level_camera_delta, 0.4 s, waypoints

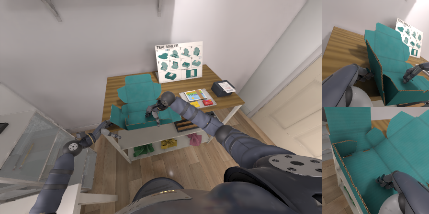R -53 573 374, -2 96 -28, -68 19 71, 96, tips 16 -9 122, 21 106 124, 4 106 125, -13 107 121, -28 104 102. L -247 563 315, 85 48 22, 22 6 -97, 96, tips 15 12 123, 20 -105 124, 4 -107 125, -12 -107 121, -28 -104 102. Base. Head -14 50. Camera 1424, 0 76 65, 100 0 0

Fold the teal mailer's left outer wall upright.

R502514498494499497499t499501500i500500500m500505500r500500500l500500500 L473497601494497493500t500500500i503496498m500500500r500500500 B500500500
